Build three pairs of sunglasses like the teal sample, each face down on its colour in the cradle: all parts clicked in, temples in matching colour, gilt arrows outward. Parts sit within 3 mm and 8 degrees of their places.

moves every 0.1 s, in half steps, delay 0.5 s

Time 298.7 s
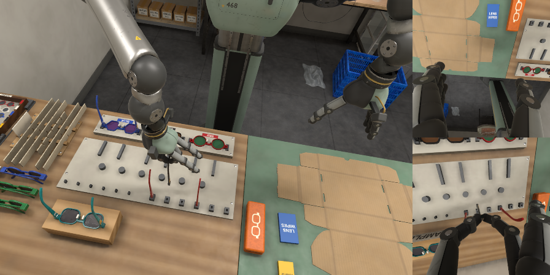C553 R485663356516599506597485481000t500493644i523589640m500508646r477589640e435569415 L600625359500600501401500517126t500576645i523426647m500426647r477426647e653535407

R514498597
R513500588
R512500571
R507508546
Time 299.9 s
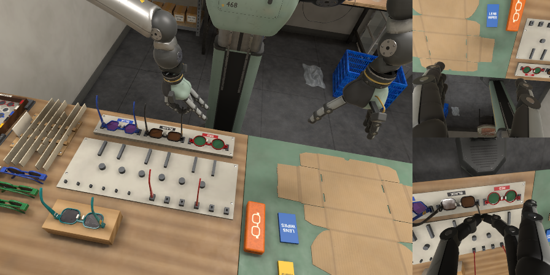C553 R492665404517598507597485481000t500493644i523584643m500508646r477584643e418572432 L599625359501600501401500517126t500576645i523426647m500426647r477426647e653535406

hold
hold
hold
hold
hold
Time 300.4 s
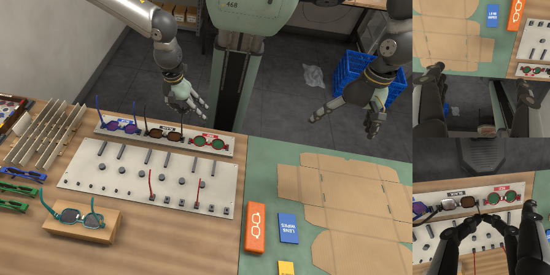C553 R492665403517598507597485481000t500493644i523584643m500508646r477584643e418572431 L599625359501600501401500517126t500576645i523426647m500426647r477426647e653535406

hold
R499500502
R499506502500502500500
R499510502
R499510504502502501500
R499510504
R500510503
R500506500
R499502502
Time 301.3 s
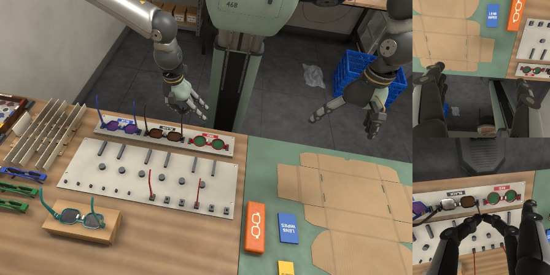C553 R492666403517598507597485480000t500493644i523584643m500508646r477584643e418573431 L599625359501600501401500517126t500576645i523426647m500426647r477426647e653535406

hold
hold
R500500503
R502504501
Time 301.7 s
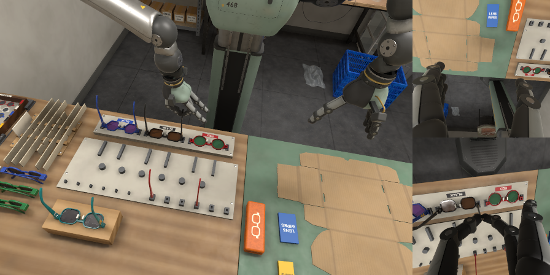C553 R492669403516598507597486479000t500493644i523584643m500508646r477584643e418574431 L599625359501600501401500517126t500576645i523426647m500426647r477426647e653535406

R502510501497500500500
R500514503
R499518504
Rt500524486m500461472
hold
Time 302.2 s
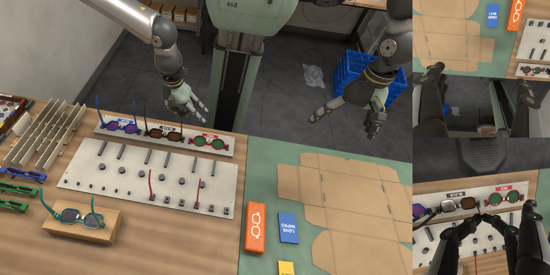C553 R492669403516598507597486479000t500493644i523584643m500508646r477584643e418575430 L599625359501600501401500517126t500576645i523426647m500426647r477426647e653535406

hold
R499506502502500501500t500513494i500502499m500478489r500502499
R499498502504500501500t500500499i500501500m500499500r500501500
R499498502t500499500m500500501e505494494
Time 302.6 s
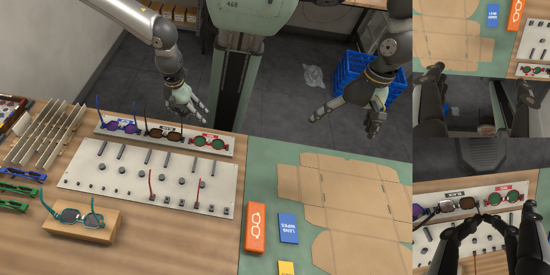C553 R492670403516598506597485480000t500494643i523584643m500508646r477584643e418575431 L600625359500600501401500517126t500576645i523426647m500426647r477426647e653535406

Rm500500499e504492495
Rt500500499i500499500m500500499r500499500
Rt500499500i500501500m500500499r500501500
Rt500494500i500502499m500503499r500502499
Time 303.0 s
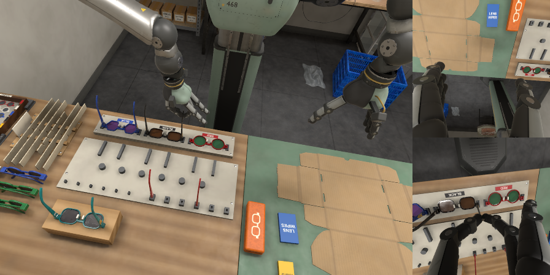C553 R492670403516598506597485479000t500493643i523584643m500509646r477584643e418575430 L599625359501600501401500517126t500576645i523426647m500426647r477426647e653535406

Ri500501500m500503499r500501500
Rt500495500i500502499m500503500r500502499
R500498500t500497501i500506496r500506496
R498492487t500498501i500511492m500501501r500511492
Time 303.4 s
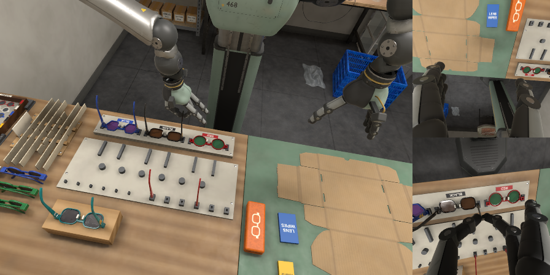C553 R492670403516598508597486479002t500492643i523584643m500511646r477584643e419574430 L599625359501600501401500517126t500576645i523426647m500426647r477426647e653535406

R494484476t500498501i500508494r500508494
R492466472t500498501i500510492r500511491
R492452469i500509493
R481466446
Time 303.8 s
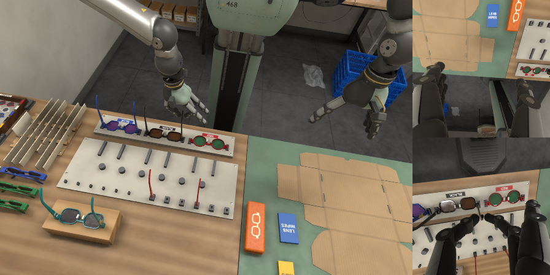C553 R492670403516598508597486479010t500487643i523586642m500514646r477586642e419574430 L599625359501600501401500517126t500576645i523426647m500426647r477426647e653535406

R469490423i500506495r500507494
R464502407500498500500r500504496e525496471
R464504407r500504496e532492467
R465502406i500501499r500502498e533494465
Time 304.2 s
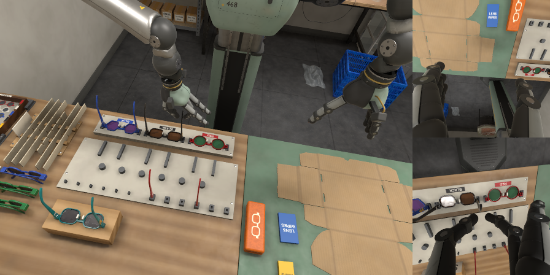C553 R491664398516598508597486479013t500485644i523595636m500515646r477595636e419570429 L599625359501600501401500517126t500576645i523426647m500426647r477426647e653535406

R467502410e539498462
R466502412
R464502410
R466502412
